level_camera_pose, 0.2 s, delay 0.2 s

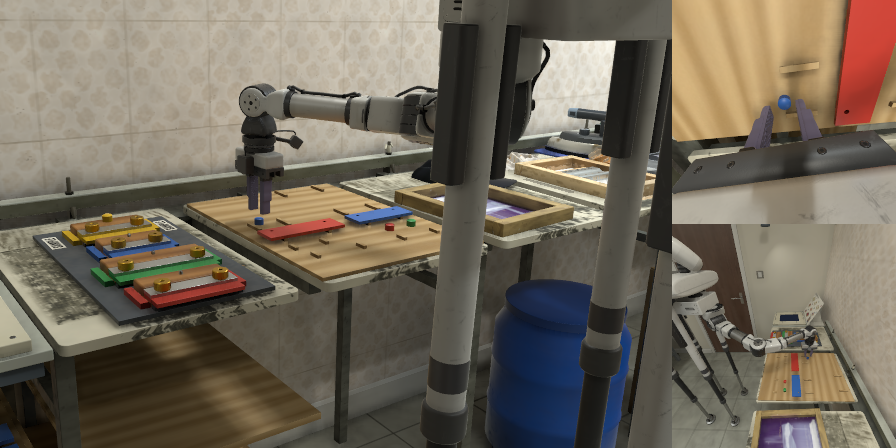R -152 431 1531, 0 100 1, 66 1 -75, 33. Base. Camera 478, 1 29 96, 100 -3 0
R462608633500600501566501425033 B500500500

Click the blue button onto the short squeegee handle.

R462613632
